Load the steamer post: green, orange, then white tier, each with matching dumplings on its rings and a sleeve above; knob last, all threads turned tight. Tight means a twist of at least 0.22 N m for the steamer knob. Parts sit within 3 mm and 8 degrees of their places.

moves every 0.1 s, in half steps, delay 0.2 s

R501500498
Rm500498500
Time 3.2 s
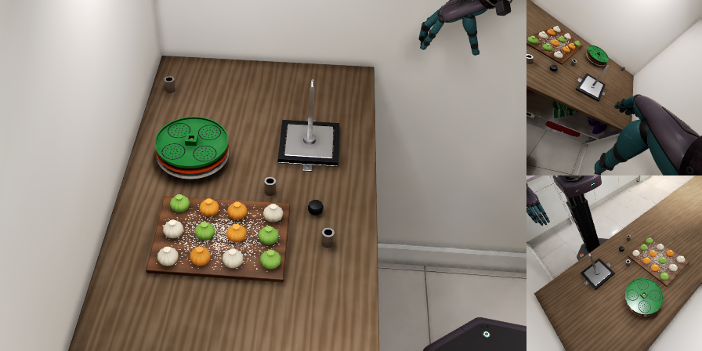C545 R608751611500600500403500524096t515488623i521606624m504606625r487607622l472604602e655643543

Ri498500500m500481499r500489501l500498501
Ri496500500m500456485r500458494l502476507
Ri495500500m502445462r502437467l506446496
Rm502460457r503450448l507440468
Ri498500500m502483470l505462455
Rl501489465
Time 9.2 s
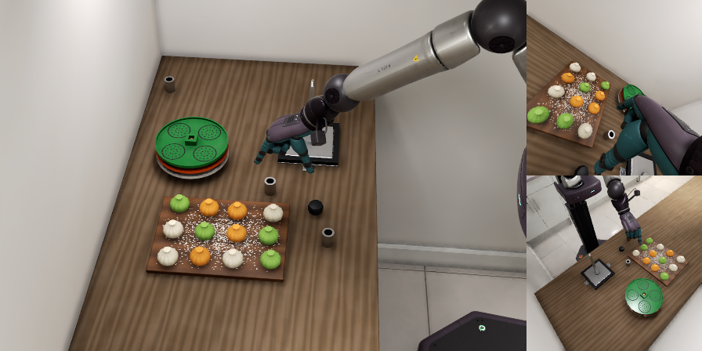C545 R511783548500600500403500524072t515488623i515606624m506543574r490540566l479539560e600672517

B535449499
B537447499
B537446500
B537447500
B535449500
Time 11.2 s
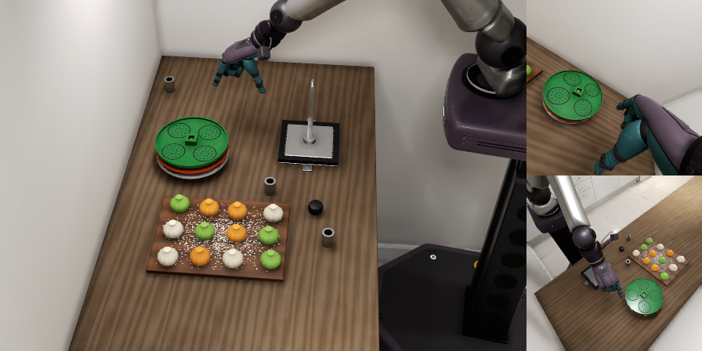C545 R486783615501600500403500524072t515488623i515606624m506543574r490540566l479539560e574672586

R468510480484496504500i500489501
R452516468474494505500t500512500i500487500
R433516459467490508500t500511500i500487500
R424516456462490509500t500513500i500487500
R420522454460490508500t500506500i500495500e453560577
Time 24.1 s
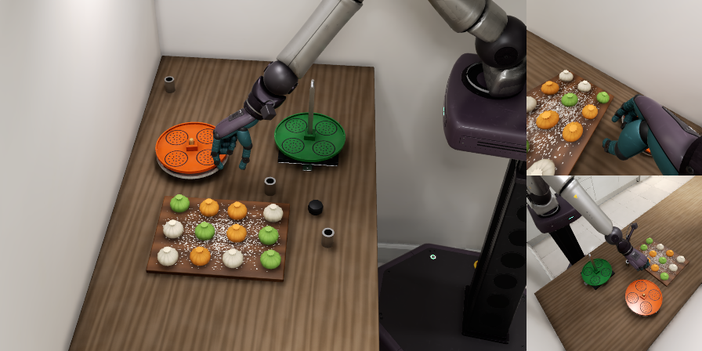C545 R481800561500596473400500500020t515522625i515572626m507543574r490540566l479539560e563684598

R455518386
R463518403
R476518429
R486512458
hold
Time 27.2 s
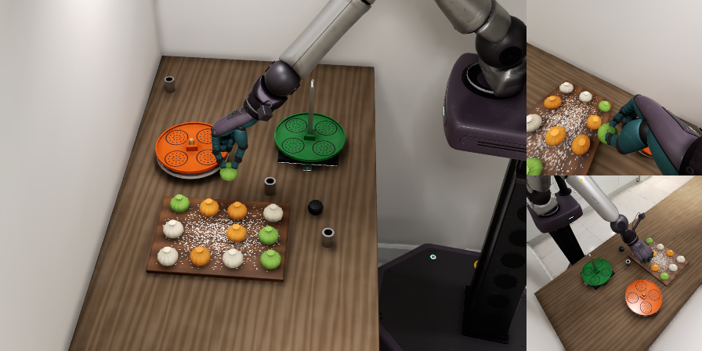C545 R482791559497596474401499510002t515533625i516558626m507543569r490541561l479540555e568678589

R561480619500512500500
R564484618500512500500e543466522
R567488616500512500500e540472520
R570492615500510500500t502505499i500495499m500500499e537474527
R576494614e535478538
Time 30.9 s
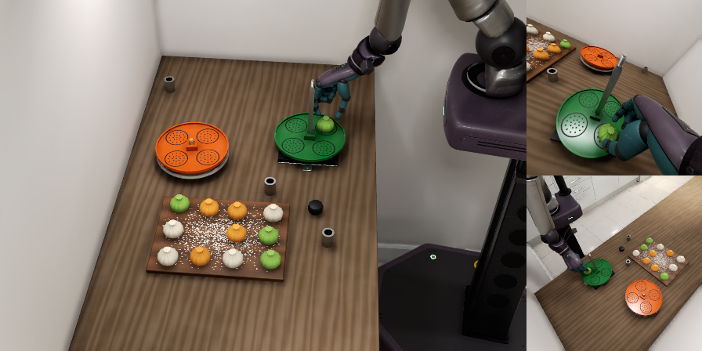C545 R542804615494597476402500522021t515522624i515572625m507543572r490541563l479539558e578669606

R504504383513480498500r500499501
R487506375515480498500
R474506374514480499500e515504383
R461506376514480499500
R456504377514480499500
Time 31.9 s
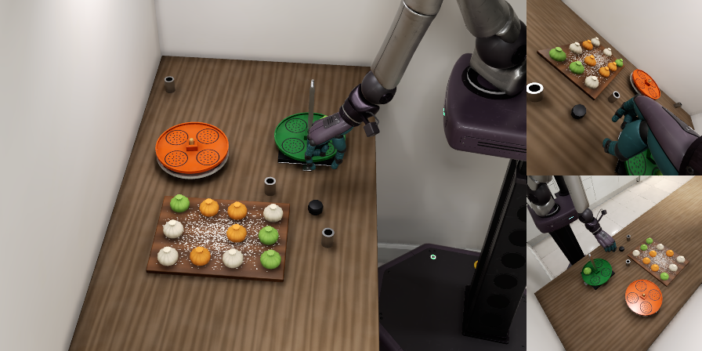C545 R535805566501600496400501494021t515522624i515572625m506543574r490540566l478539560e586669565

R438498387
R438498387
R439498388
R438498390
R441498389
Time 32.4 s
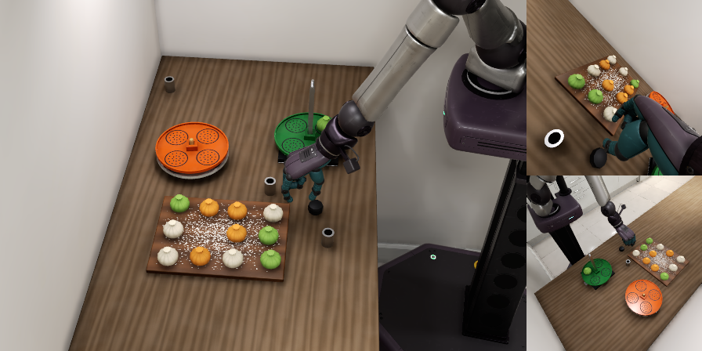C545 R521805541501600501401501488021t515522624i515572625m506543574r490540566l478539560e590676548

R446498392
R453500401
R467504424
R481508451
R494506475
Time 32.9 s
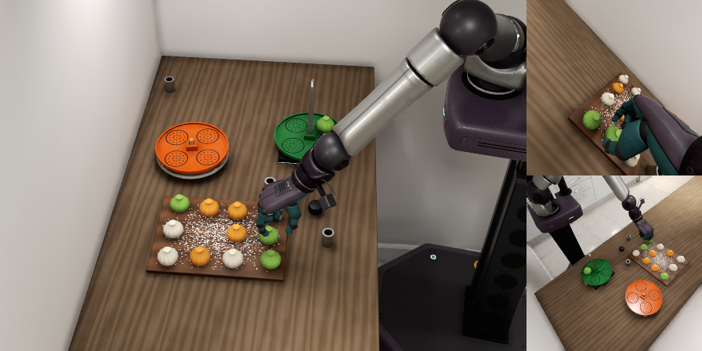C545 R507806516501600501401501488021t515522624i515572625m506543574r490540566l478539560e593688534

hold
hold
hold
hold
hold
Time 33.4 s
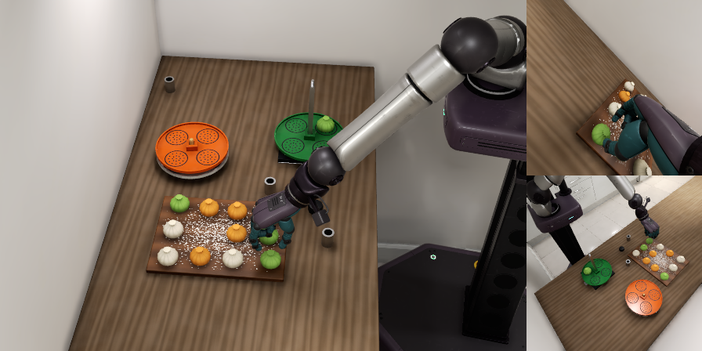C545 R505807509500600500401500488021t515522624i515572625m506543574r490540566l478539560e593693530

R501498503
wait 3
R505508503t500504500i500495500
R506518501
R506528501t500504500i500495500
R503528502t500504500i500495500
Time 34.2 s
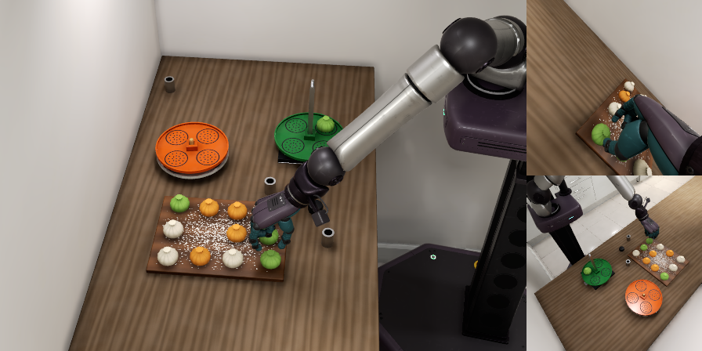C545 R505808510500600500401500488018t515524624i515570625m506543574r490540566l478539560e593693530

R502518501i500495500
Rt500503500i500495500
Rt500504500i500495500
R503498502i500495500
Rt500504500i501494500
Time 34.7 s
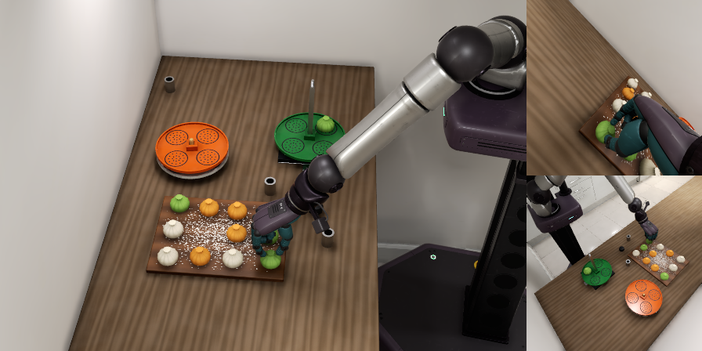C545 R505812510500600500401500488009t515529624i516563626m506544574r490540566l478539560e592697529

R503496502t500504500i501494500
R503484502t500502500i500497499
R504468505500498500500t500504499i500496498m500500498r500500498l501500498
R509446520t500507498i500494498m500500497r500500497
R514432539498496499500l501500497
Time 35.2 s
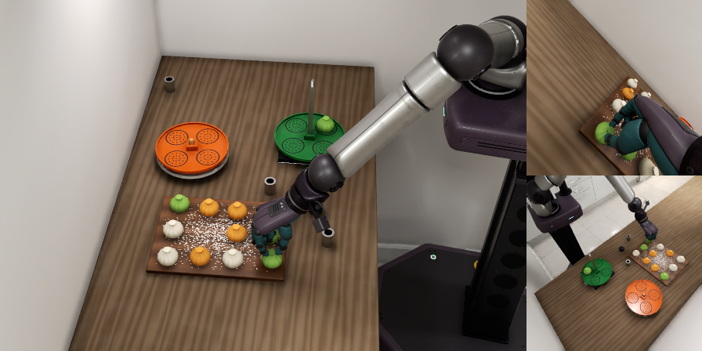C545 R505811510500600500401500488005t515531625i516559626m506544574r490540566l478539560e592696529

R517428569498496499500i501494499m500500497r500500498
R516434592500494500500
R513446613500494500500t501505499m500500497r499501498l500501498
R507458624500494500500
R499468628500494500500
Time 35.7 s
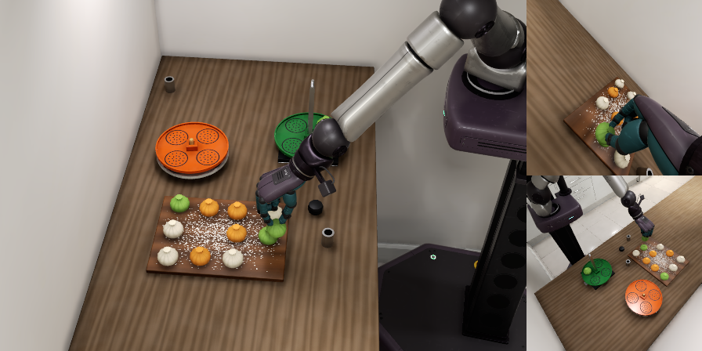C545 R508797522500600500401500484003t514533624i516558626m506544570r491540562l479539556e592682540

R493474630500492500500
R489480629
R485484632500494500500
R484488631500494500500
R482492632500494500500
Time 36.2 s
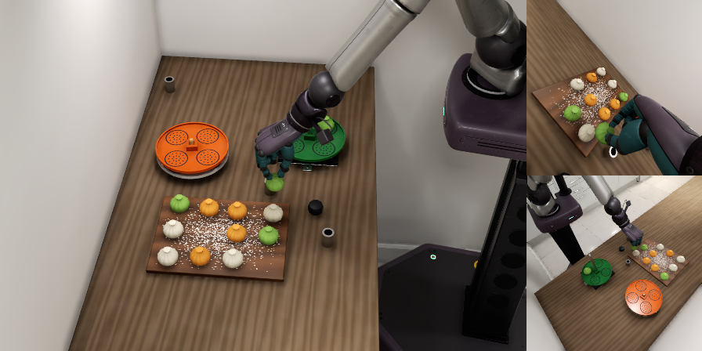C545 R506791551500600500402500480003t515532624i516557626m506544568r490541561l479540555e585669568

R484496633t502506499
R486502634498496499500
R491506633
R496510633
R509518632
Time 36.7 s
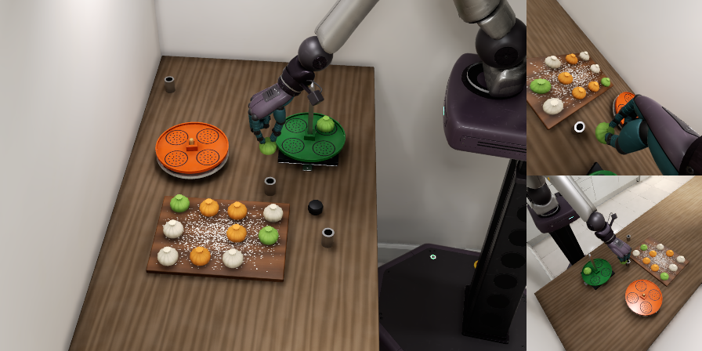C545 R503791579501600500403501475003t515533625i516557626m506544568r490541561l479540555e579668600

R522526628
R542534619
R559542604
R577548582
R584550558
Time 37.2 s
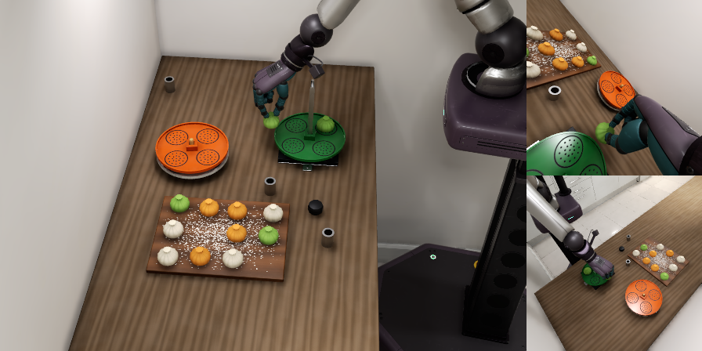C545 R506796607501600500403500475003t515533625i516557626m506544568r490541561l479540555e583673629

R572542535
R552530518
R528516508
hold
hold
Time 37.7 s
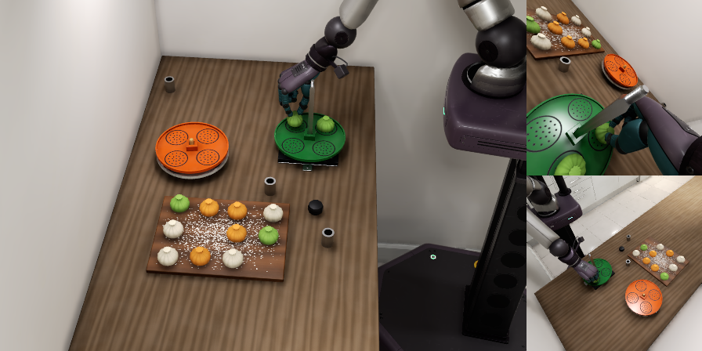C545 R521806618500600499403500475003t515533625i516557626m506544568r490541561l479540555e589678643

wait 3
R501500498
hold
hold
R501498498
hold
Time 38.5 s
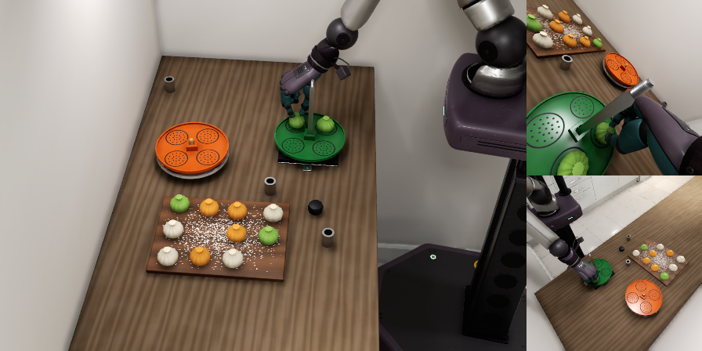C545 R522806618501600500403501475003t515533625i516557626m506544568r490541561l479540555e589678644

hold
hold
R501504498e489500491
R501510498e486502489
Re486504492
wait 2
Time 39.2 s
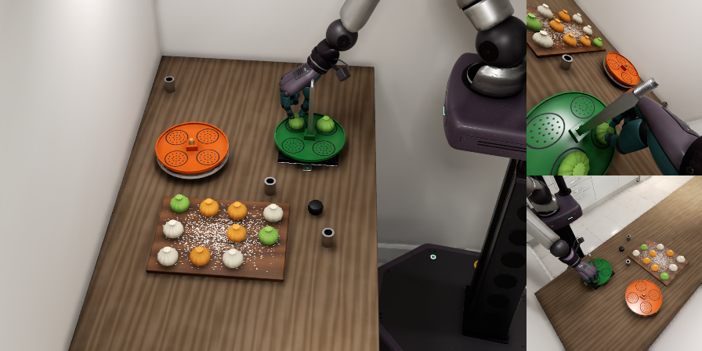C545 R521807618501600500403501475003t515533625i516557626m506544568r490541561l479540555e588678642

hold
R502500501t501504499i500496499
Rt500501500i500499500
Rt500499500i500501500
Rt500497500i500503500
R501490498t500495500i499505500
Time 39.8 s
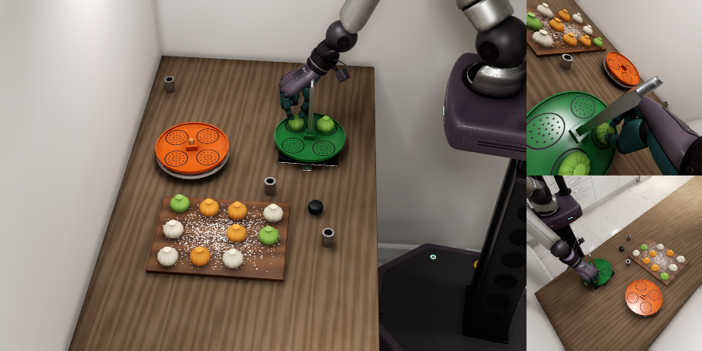C545 R521808618501600500403500475003t515533625i516558626m506544568r490541561l479540555e587679642

R498480499502500501500t500487499i499515499m500500502r500500502l500500502
R483468494t500491499i499512499r500499503
R462462486503496502500m500500502r500499504
R435456468505490503500t500500501i500502500m500500502r500500502l500500502
R419456448510482504500t500501500m500500502r500500502
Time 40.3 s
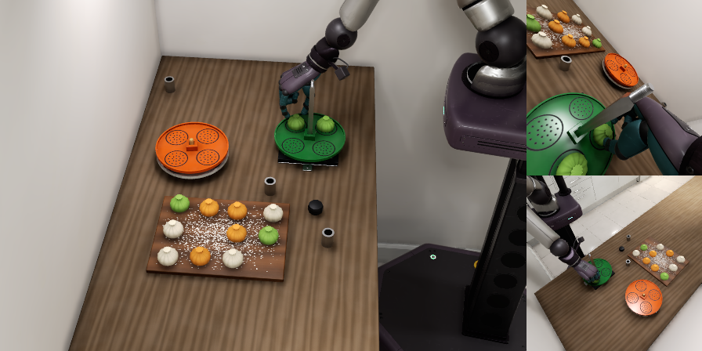C545 R520805617500600500403500475020t515522624i515570626m506544570r490540562l478540557e588677641

R410462429513478506500t500501500m500500502
R411470415515476507500m500500502l500499501
R415480406515476507500m500500502
R419490402515476507500l501499501
R421498400514476508500
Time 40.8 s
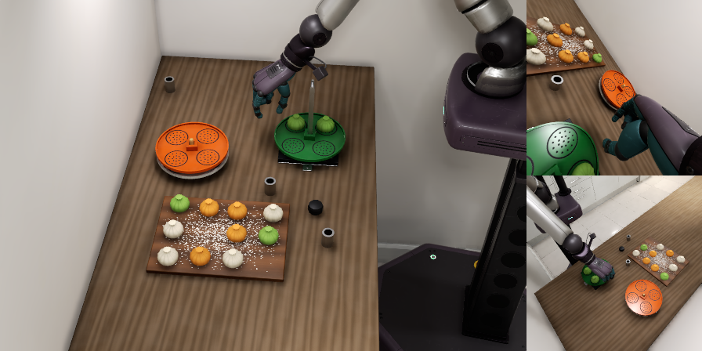C545 R503797606497600507407500463021t515522624i515573626m506544573r490540566l478540559e581675630

R422504401514476508500
R421510403514476508500
R421514403513476510500
R421518403513476510500
R422520405512476512500
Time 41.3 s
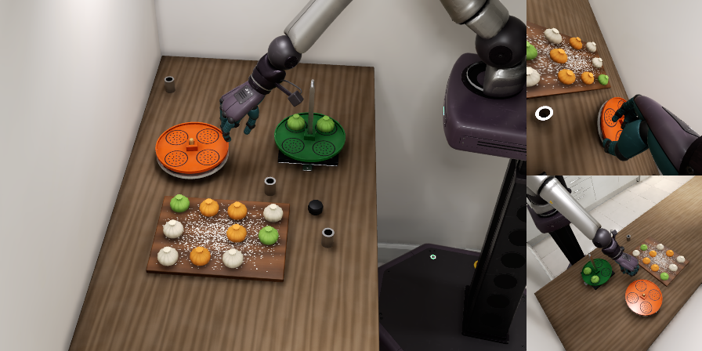C545 R484797584490598517416501446021t515522624i515573626m506544574r490540566l479539560e568680613

R421522407512476512500
R421524410510478511500
R423526415510478511500
R429528424508480510500
R445524445506484509500
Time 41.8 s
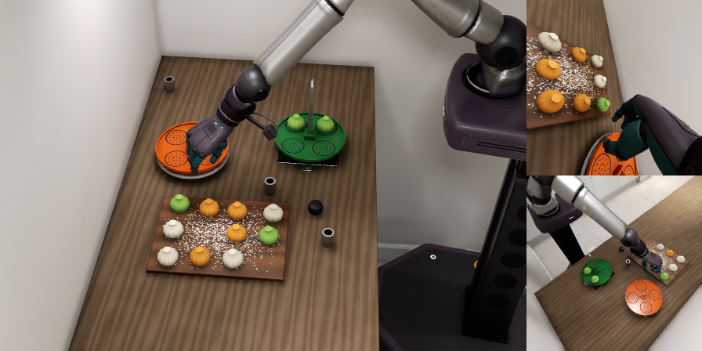C545 R465802563479595523427500432021t515522624i515573626m506544574r490540566l479539560e556694599

R464518464
R483508482
hold
hold
hold
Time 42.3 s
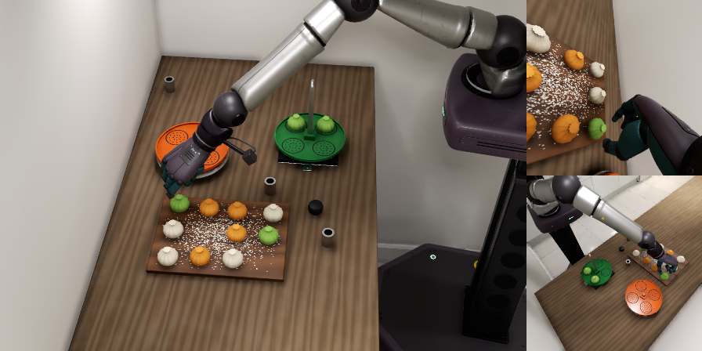C545 R453807551472593525434500425021t515522624i515573626m506544574r490540566l479539560e550708594

hold
hold
hold
R502498504
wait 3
R504508500t500505500i500495500
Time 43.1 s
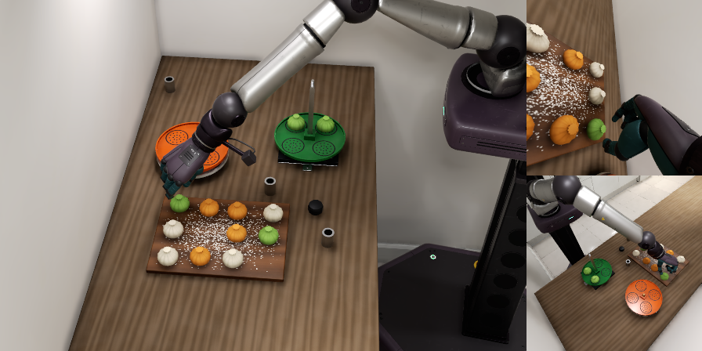C545 R452807551472593525434500425021t515522624i515573626m506544574r490540566l479539560e549709594

R505520499
R505530499i500494500
R504528498t500504500i500494500
R503518499t500504500i500494500
Rt500504500i500494500
R503500502t500504500i501494500
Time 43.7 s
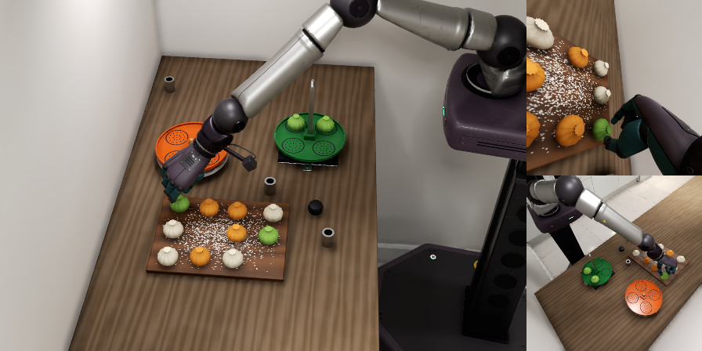C545 R453811550472593525434500425012t515527624i515566626m506544574r490540566l479539560e549711593

Rt500504500i501494500
Rt499504500
Rt500502499i500496498
R504490505t500504499i500494498m500500498r500501498l500500498
R508478510t501506498i501493498m500500497r500500497
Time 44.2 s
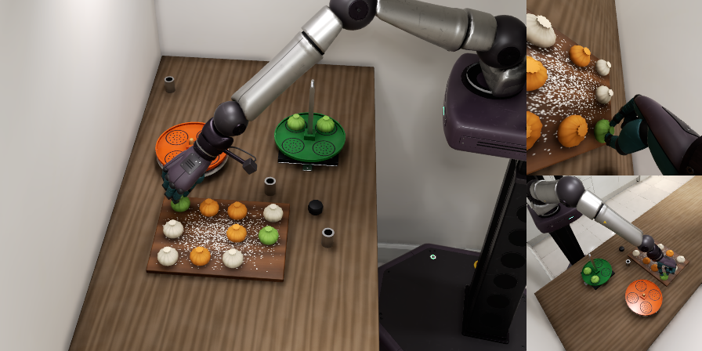C545 R453813550472593525434500425005t515532625i516559626m506544574r490540566l479539560e548712592

R522462525i501494499m500500497r500500497l500500497
R541452544m500500497r500500497
R565446563
R583446572500498500500t500505499m500500498r500501498l500501499
R597454571
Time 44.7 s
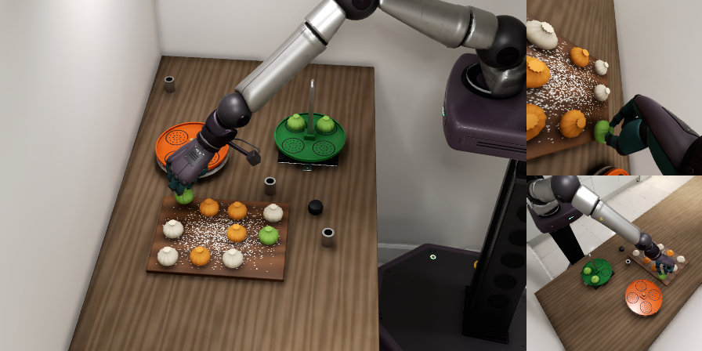C545 R456808554472593525434500425003t515532624i516558626m506544571r490540562l479539556e551705595

R606462565
R613472557
R620480550
R623488545
R625496541
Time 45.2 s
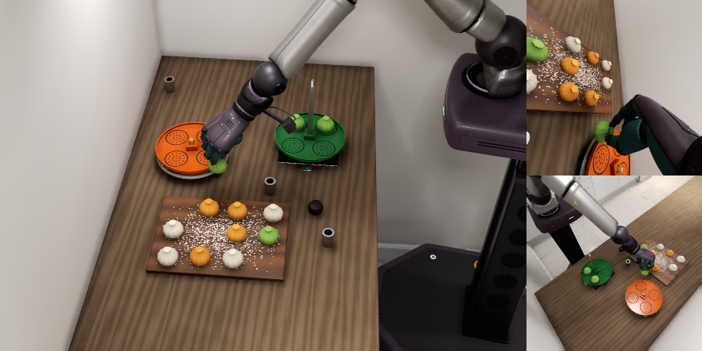C545 R477798569471593524435500424003t515532624i516557626m506544569r490541561l478540555e563684603

R624504538
R625510537
R624514538
R622518542
R620522550
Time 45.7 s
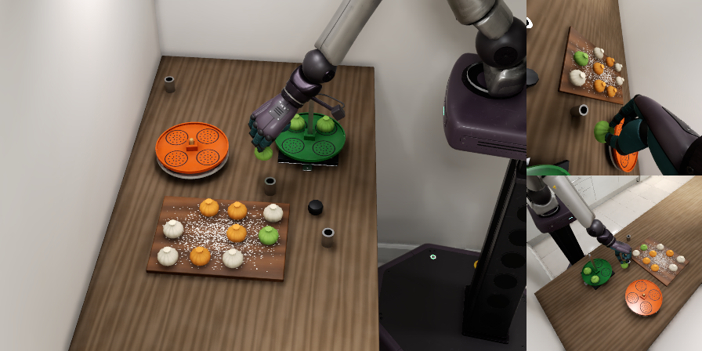C545 R504798578471593524435500424003t515532624i516557626m506544569r490541561l478540555e575671601

R615526556
R605528562
R592526564
R568522553
R545518537
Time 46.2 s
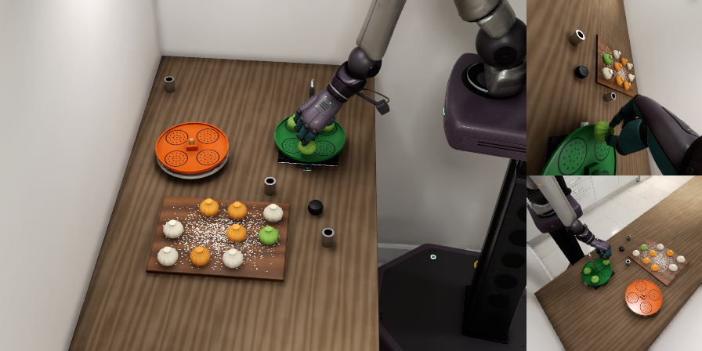C545 R530803589471593524435500424003t515532624i516557626m506544569r490541561l478540555e579668603

R522512521
R511504509
R505500503
hold
hold
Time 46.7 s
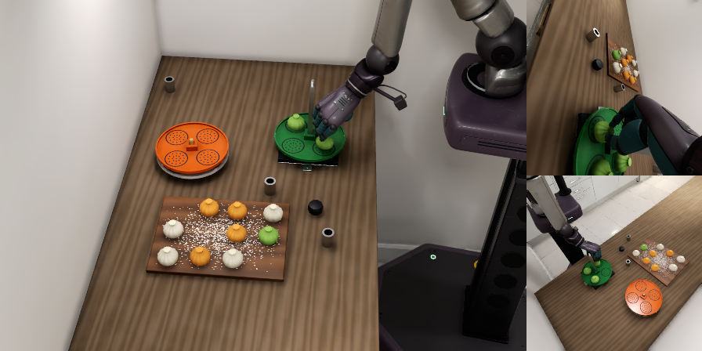C545 R539806596471593524435500424003t515532624i516557626m506544569r490541561l478540555e578670608

hold
hold
Rt502505499m500500499
hold
R502500501
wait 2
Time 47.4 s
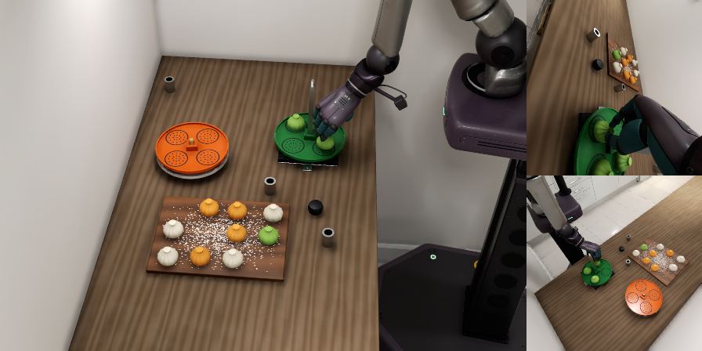C545 R539806596472593524435500424003t516533624i516557626m506544568r490541561l478540555e578670608

hold
R502504497
R501508494t499504499
hold
hold
hold
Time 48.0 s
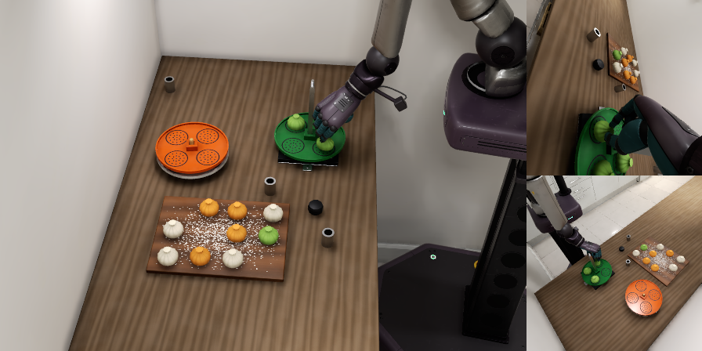C545 R539807596472593524435500424003t516533624i516557626m506544568r490541561l478540555e576671608

hold
R502500501t500502499i500498499
Rt501500500i500499500
Rt500498500i500502500
Rt500496500i500504500
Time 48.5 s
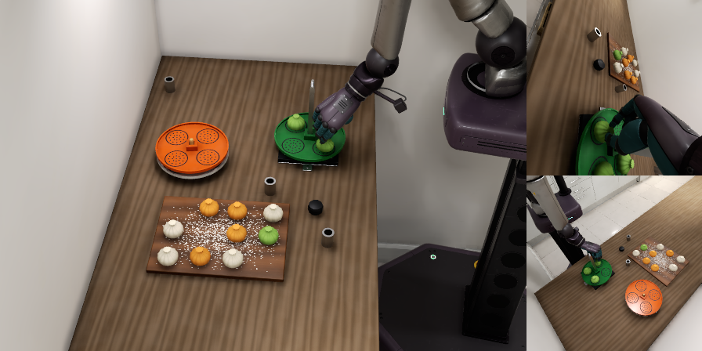C545 R539808596472593524435500424004t515532624i516557626m506544568r490541561l478540555e576671607

R501490498t499490500i499513499m500500502r500500501l500500501
R500480496t499489500i499514500m500499503r500500502l500500502
R495472478501502503500t500494500i499510500m500499504
R486470454502504504500m500499503r500500502l500500502
R471468424502504504500t500501500m500500502r500500502
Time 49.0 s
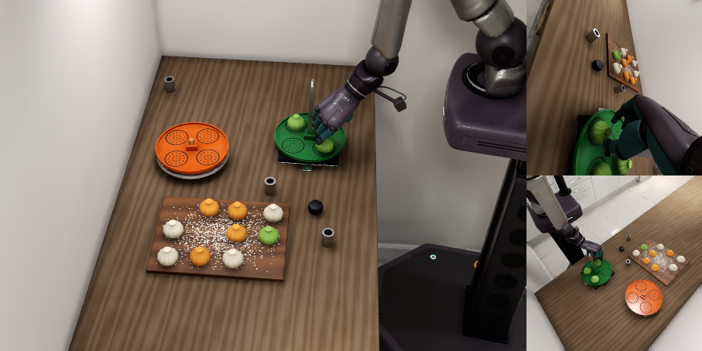C545 R539806595471593525435500424020t515522624i515571626m506543570r490541562l478540557e577670607

R459468402504504505500m500501502r500500502
R449472387504506505500r500500502l501500501
R445480382504506505500i500499500
R444490381504506505500
R443498383504506505500l500499501
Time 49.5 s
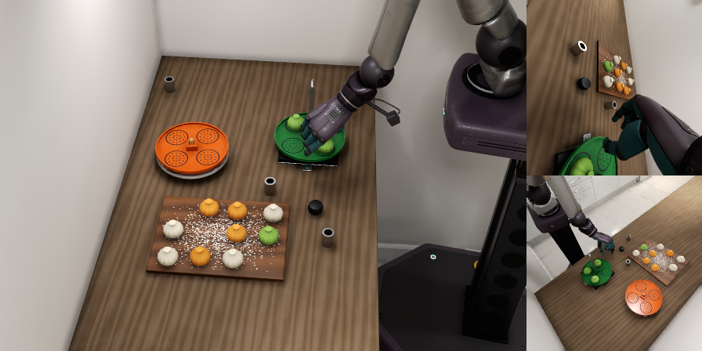C545 R530800576470591528432500427021t515522624i515573626m506544574r490541565l478540559e581666592

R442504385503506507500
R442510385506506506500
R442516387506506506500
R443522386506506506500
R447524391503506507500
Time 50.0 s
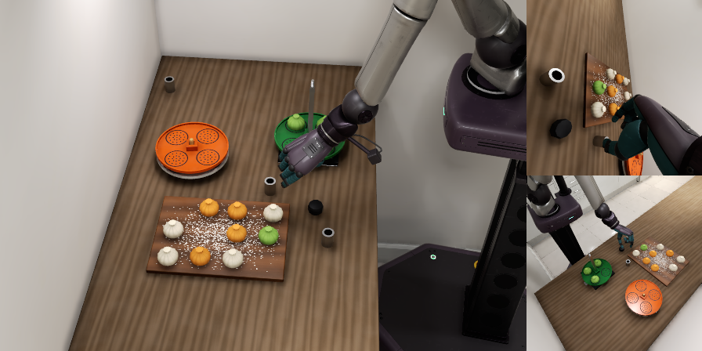C545 R516800550468589533429500430021t515522624i515572626m506544574r490541566l478539560e582670568

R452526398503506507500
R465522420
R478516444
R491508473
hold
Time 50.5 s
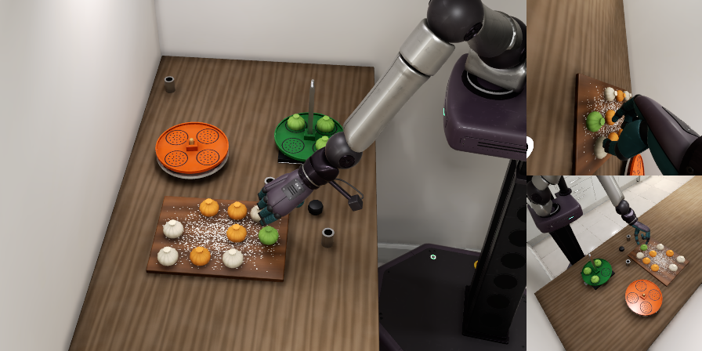C545 R505806528467587537426500433021t515522624i515572626m506544574r490541566l478539560e588684542

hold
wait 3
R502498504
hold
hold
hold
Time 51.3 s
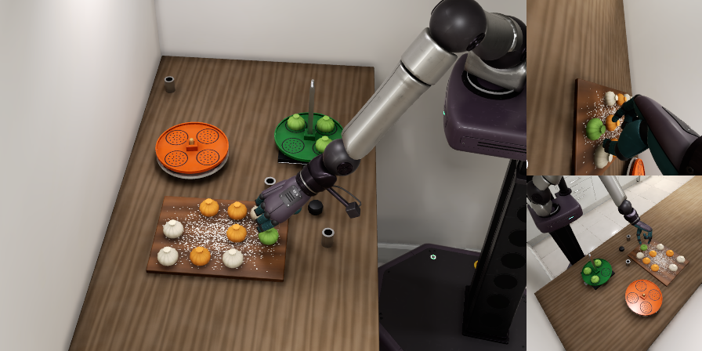C545 R504807526466587537426500433021t515522624i515572626m506544574r490541566l478539560e589687538

R503508502t500505500i500494500
R503520502
R503530502t500505500i500493500
R502528501t500505500i500493500
R503520502t500504500i501493500
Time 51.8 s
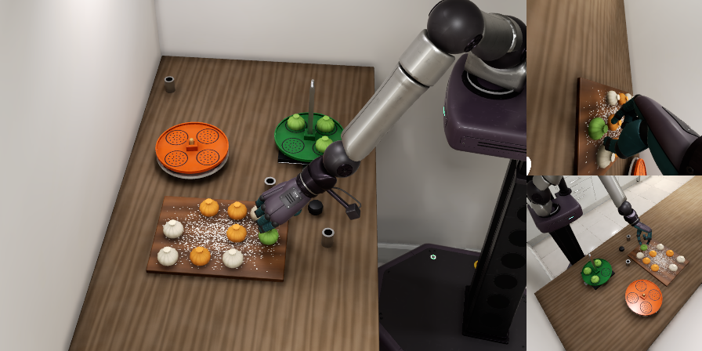C545 R505809526466587537426500433014t515526624i515567626m506544574r490541566l478539560e588688538

Rt500504500i501493500
Rt500504500i501493500
Rt500505500i500498499
Rt500503499i500495498
R502496501t500504498i501493497m500500498r500500498l501500498
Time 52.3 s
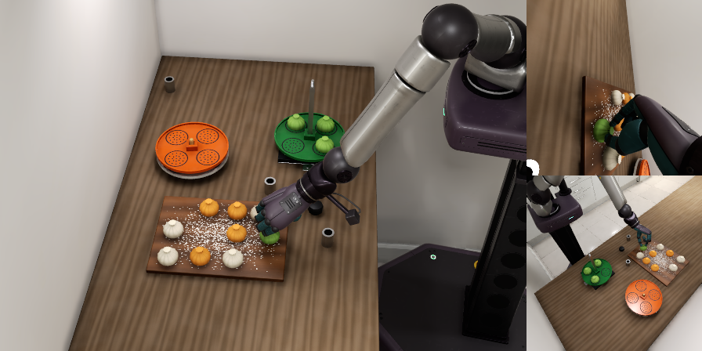C545 R505813526466587537426500433005t515531625i516559627m506544574r490541566l478539560e585691538

R501484503t500505498i501492498m500500497r500500497
R501468505500502500500i501494499m500500497l501500497
R506446520500506500500m500500497r500500497
R512430538500508500500
R519428565500508500500t501505499m500500498r500501498l500501499
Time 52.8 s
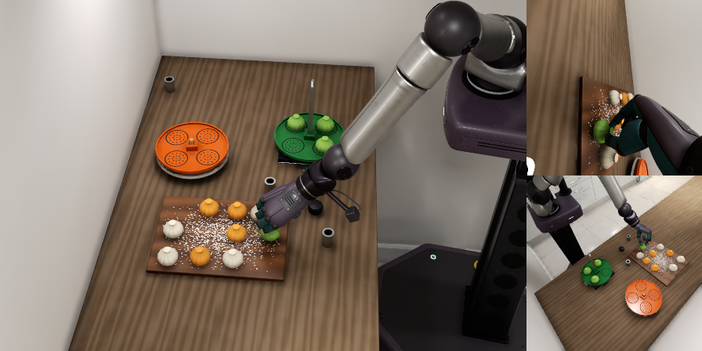C545 R505810526466587537425500433004t515531624i516557626m506544571r490541563l479539557e587689538

R523438589500510500500
R524460611500512500500
R528478620500512500500
R529496625502512501500
R528508627502512501500
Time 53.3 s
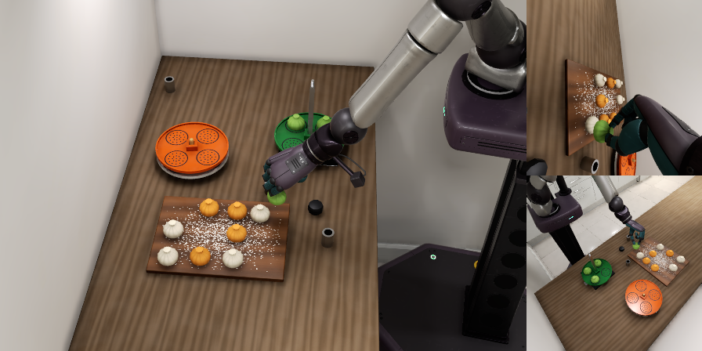C545 R509797544469587539421499439004t515531624i516556626m506544569r490541561l479540556e591676547

R526518626500512500500
R526522626500512500500e453494581
R528526627500512500500e453500581
R529526625500512500500e456504576
R528526620500510500500e460510569
